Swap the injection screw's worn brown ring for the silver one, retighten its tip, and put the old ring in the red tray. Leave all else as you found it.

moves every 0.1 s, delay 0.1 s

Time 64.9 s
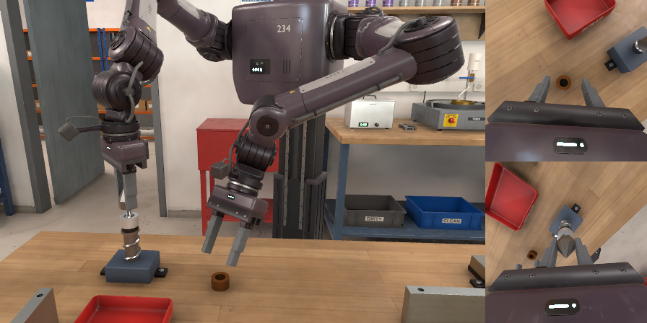C516 R444567404500600500439500579031e444457472 L488590393466587463426500568058e578495400

R500505501
R501506501
R500506502
hold
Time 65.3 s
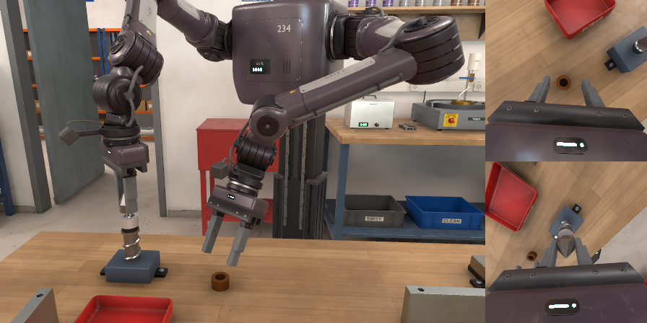C516 R445569404500600500439500579031e444458471 L488590393466587463426500568058e578495400

R500501502
hold
hold
R500501502500523500500
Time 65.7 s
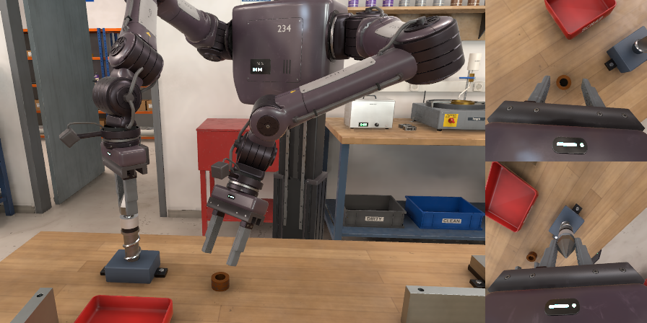C516 R445570404500600500439500579031e444459471 L488590393466587463426500568058e578495400

R500501502500546500500
R500501502500554500500e487522500
R500501502500555500500e484529501
R500501502500556500500
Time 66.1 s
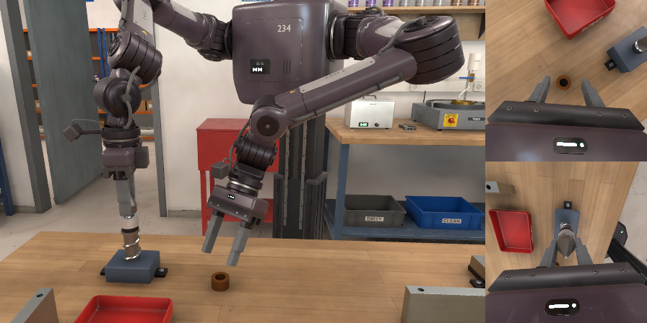C516 R444570404500600500500500600031e440463472 L488590393466587463427500568058e578495400

R500501502500556500500
R500501502500555500500
R500501502500555500500
R500501502500555500500
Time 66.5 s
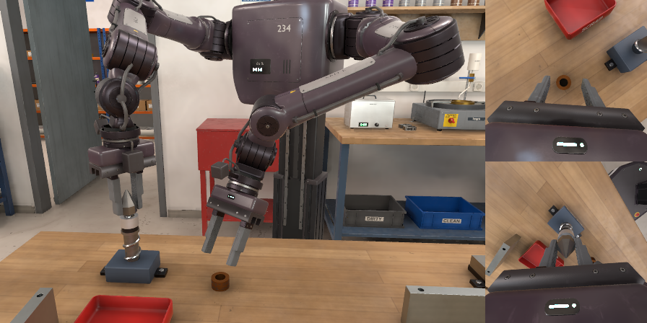C516 R444570404500600500574500567031e435472473 L488590393466587463426500568058e578495400

R500501502500556500500
R500501502500556500500
R500501503500555500500e500506499
R500501503500555500500e502502498
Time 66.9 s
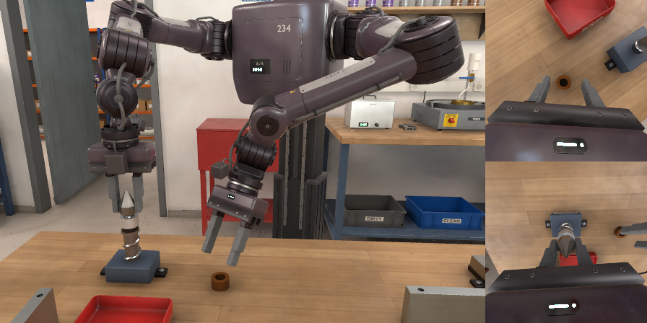C516 R444570404500600500599500489031e433478474 L488590393466587463426500568058e578495400

R500501502500555501500e502502498
R500501502500555501500e502503498
R500501502500555501500e502502498
R500501502500556501500e505500496
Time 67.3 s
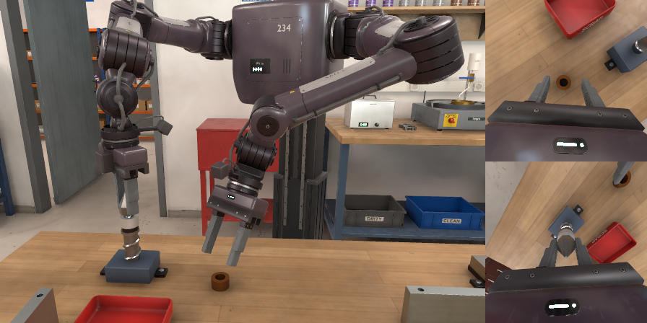C516 R444570404500600500550500414031e432478474 L488590393466587463427500568058e578495400

R500501503500556500500e502502498
R500501503500555500500e502502498 L500499501
R500501503500555500500e505503496
R500501503500555500500e505504496
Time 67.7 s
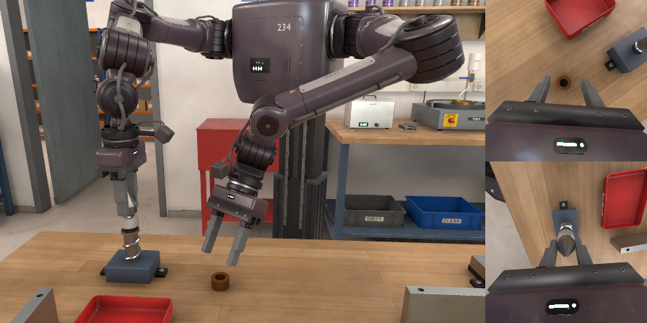C516 R444570404500600500469500405031e432477474 L488590393466587463426500568058e578496400

R500501502500555500500e503502497
R500501503500555500500e504503496
R500501503500555500500e503504497
R500501503500555500500e505503496
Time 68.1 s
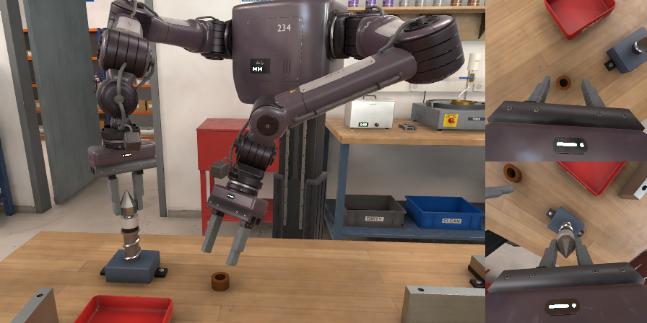C516 R444570404500600500408500460031e432478474 L488590393466587463426500568058e578495400

R500501503500554500500e503503497
R500501503500554500500e503503497
R500501503500555500500
R500501503500555500500e502512498
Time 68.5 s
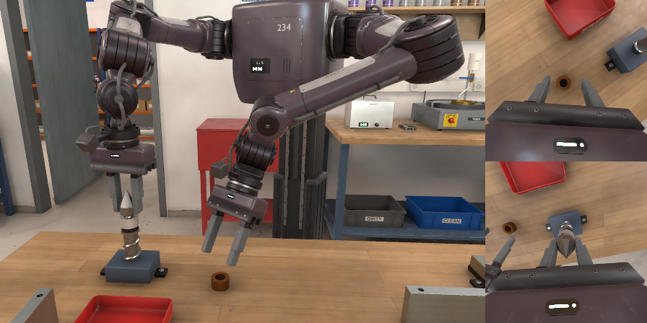C516 R444570404500600500409500541031e432479474 L488590393466587463427500568058e578495400

R500502503500551500511
R500502503500531500500
hold
R500502503500502500500
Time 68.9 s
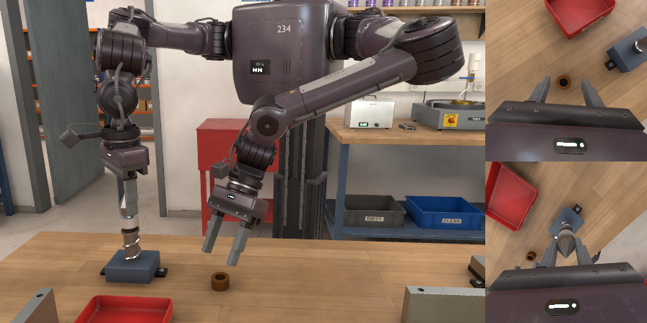C516 R444571404500600500439500579043e431482474 L488590393466587463427500568058e578496400

R500499501500496500500
R501498501500476500500
R501498501500456500500e507489495
R501497502500447500500
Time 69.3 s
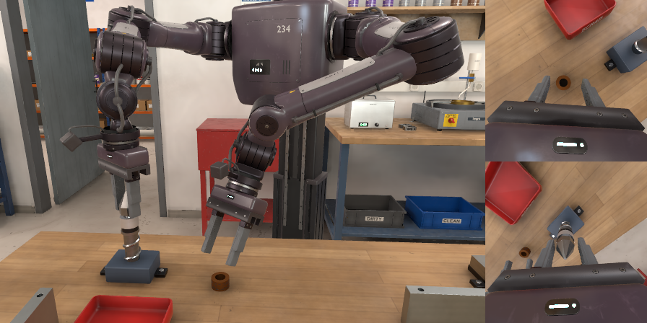C516 R444571404500600500415500553042e432479474 L488590393466587463426500568058e578496400

R501497501500446500500
R501499501500446500500
R500499502500446500500e507489496
R500499502500445500500
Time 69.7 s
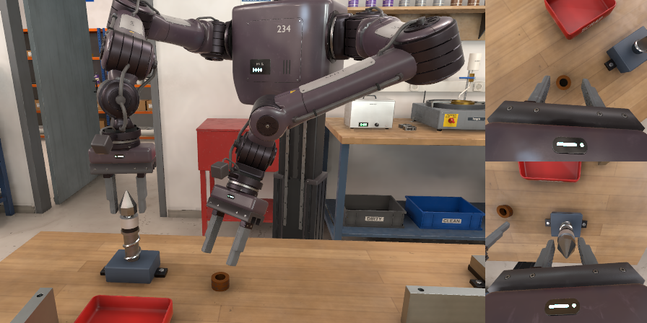C516 R444570404500600500404500473042e434474473 L488590393466587463426500568058e578495400

R500499502500445500500e509486496
R500499502500446500500e508490496
R500498501500446500500e505497497
R501500501500446500500e503502497
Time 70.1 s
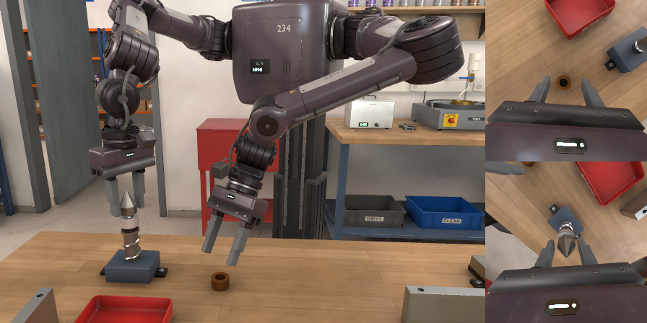C516 R444570404500600500456500410042e436469473 L488590393466587463426500568058e578495400

R500500502500445500500e502504497
R500499502500445500500e502503498
R500499502500446500500e503503497
R501499502500446500500e503502497
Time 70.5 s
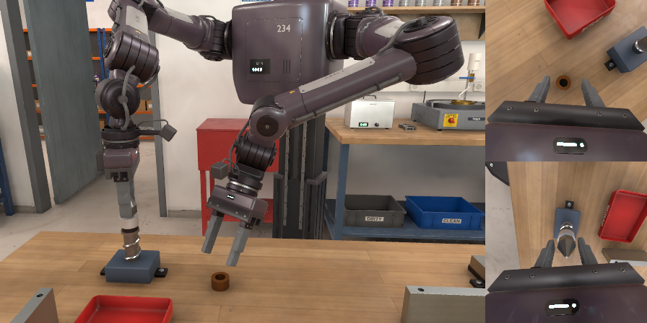C516 R444570404500600500527500404042e436469473 L488590393466587463427500568058e578495400

R501499502500446500500e503502497
R500500501500445500500e503503497
R500500501500445500500e503502497
R500499502500446500500e503501497
